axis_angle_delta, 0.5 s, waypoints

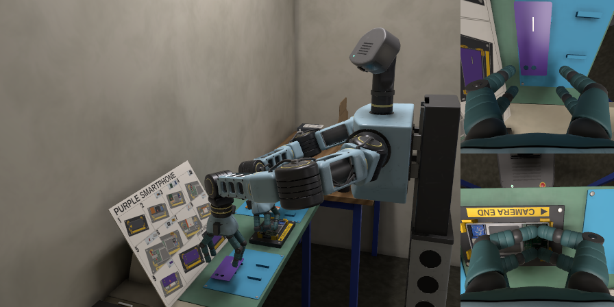R 374 77 830, -28 0 -96, 1 100 0, 0, tips 19 -6 110, 19 7 110, -19 7 109, -19 -7 110. L 427 342 874, 0 0 -100, -100 -4 0, 63, tips 19 40 131, 19 -40 131, -19 -40 131, -19 40 131. Base. Camera -43 1345 1512, 38 -88 -29, -92 -39 -4

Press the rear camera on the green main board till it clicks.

right position: 0.0 0.0 -0.6; thumb: 0.0 0.2 -0.2; index: 0.0 -0.4 -0.3; middle: 0.0 -0.3 -0.3; ring: 0.0 0.3 -0.3
left position: 0.0 0.0 0.0; gripper: 6.4; thumb: 0.0 -0.1 0.0; index: 0.0 0.0 0.0; middle: 0.0 0.0 0.0; ring: 0.0 0.0 0.0
base: 0.0 0.0 0.0
